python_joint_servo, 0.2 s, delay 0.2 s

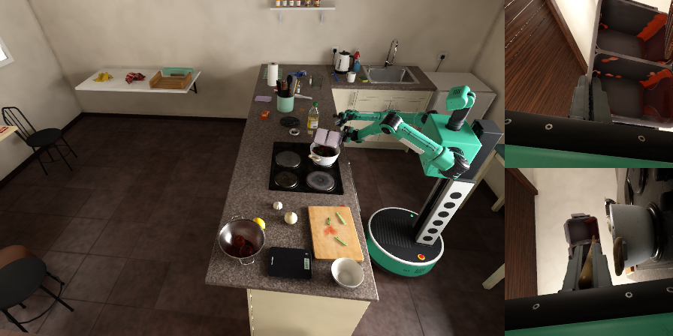R joints 41 55 -38 86 -27 41 4, 708 -299 162, 52 85 7, 4 6 -100, 8. L joints 115 -17 -141 83 36 -111 -159, 704 -25 259, 80 46 38, 11 50 -86, 2. Torso joints 634. Base. Camera 835 1632 1305, 21 -73 -65, -97 -25 -3
right.servo_j([0.709, 0.952, -0.662, 1.506, -0.477, 0.714, 0.074])
right.gripper.move(0.008)
left.servo_j([2.015, -0.300, -2.460, 1.454, 0.629, -1.936, -2.772])
left.gripper.move(0.002)
torso.move(0.634)
base.move(0.000, 0.000, 0.000)

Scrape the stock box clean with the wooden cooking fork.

right.servo_j([0.662, 0.934, -0.622, 1.496, -0.438, 0.732, 0.027])
right.gripper.move(0.000)
left.servo_j([2.014, -0.300, -2.461, 1.453, 0.627, -1.938, -2.772])
left.gripper.move(0.000)
